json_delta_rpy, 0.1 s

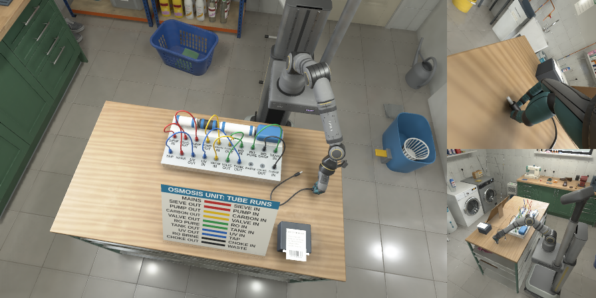R 610 133 15, -1 -19 -98, 100 -8 1, 3, tips 13 28 104, 13 49 105, 5 38 53. Base. Camera 1063 -237 1191, -45 -5 -89, -14 99 2

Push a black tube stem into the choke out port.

{"arm": {"position": {"x": 0.3, "y": 7.5, "z": -0.8}, "rotation": {"roll": 0.9, "pitch": -0.3, "yaw": -5.1}, "grip": 0.00}}
